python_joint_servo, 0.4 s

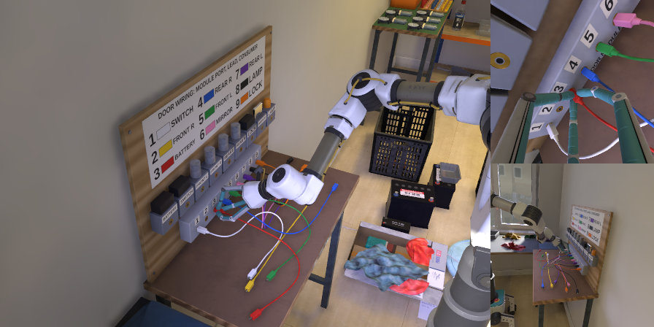R joints 77 30 -122 94 12 -60 -65, 731 -112 86, 76 -8 -64, -64 7 -77, 7, tips 0 -2 197, 11 10 199, -10 8 199. Torso joints 434. Base. Camera 269 869 1025, 29 -76 -58, -93 -36 0
arm.servo_j([1.348, 0.518, -2.129, 1.638, 0.214, -1.053, -1.141])
arm.gripper.move(0.007)
arm.move_thumb(0.000, -0.002, 0.197)
arm.move_index(0.011, 0.010, 0.199)
arm.move_middle(-0.010, 0.008, 0.199)
torso.move(0.434)
base.move(0.000, 0.000, 0.000)

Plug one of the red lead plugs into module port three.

arm.servo_j([1.348, 0.525, -2.128, 1.647, 0.204, -1.063, -1.137])
arm.gripper.move(0.000)
arm.move_thumb(0.000, -0.001, 0.197)
arm.move_index(0.003, 0.007, 0.196)
arm.move_middle(-0.001, 0.005, 0.196)
